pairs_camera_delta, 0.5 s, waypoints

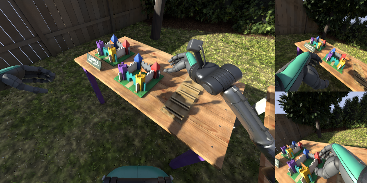R 136 -110 452, -57 4 82, 52 -76 39, 40, tips 15 20 125, 21 74 125, 4 74 125, -12 75 122, -28 77 110. L -328 -33 382, 81 25 54, 17 76 -62, 63, tips 15 -8 125, 21 -86 126, 5 -85 125, -13 -86 122, -28 -88 109. Base. Head 0 41. Camera 549, 0 -64 -77

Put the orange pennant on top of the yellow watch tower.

done
